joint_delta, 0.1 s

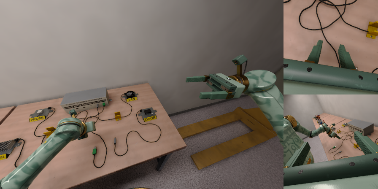R joints 34 51 -13 107 -70 86 -73, 410 -187 404, -2 100 -8, 99 1 -15, 110. L joints 0 40 -15 130 51 -111 -92, 389 319 98, 48 17 -86, 34 -94 0, 40. Torso joints 430. Base. Camera 122 3 615, 75 3 -67, 3 -100 0

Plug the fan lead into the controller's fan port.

R500500500500500500501500 L405513489568441513542500 B500500500
